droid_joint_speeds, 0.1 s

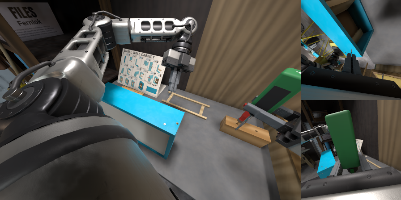R joints 51 41 -55 110 -52 30 -61, 436 23 342, 12 99 0, 99 -12 1, 42. L joints 109 57 -105 95 -42 105 104, 348 239 314, -56 -33 -76, 78 -51 -35, 2. Torso joints 466. Base. Head 50 44. Camera 93 63 543, 46 55 -70, 77 -64 0

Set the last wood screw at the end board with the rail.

[-0.01, 0.00, 0.01, -0.01, 0.01, 0.01, -0.01, 0.71, -0.28, 0.13, 0.22, 0.58, 0.28, -0.67, -0.31, 1.00, 0.000, 0.000, 0.000, 0.00, 0.00, 0.00]
